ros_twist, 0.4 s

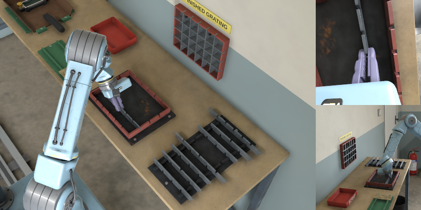R 443 230 27, 0 -55 -83, -100 0 0, 5. Base. Camera -5 -535 1145, 40 48 -78, 77 -64 0

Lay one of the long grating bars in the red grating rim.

twist: {linear: {x: 0.001, y: 0.001, z: 0.000}, angular: {x: 0.00, y: 0.00, z: 0.00}}
gripper: {position: 0.015}
cmd_vel: {linear: {x: 0.000, y: 0.000}, angular: {z: 0.000}}
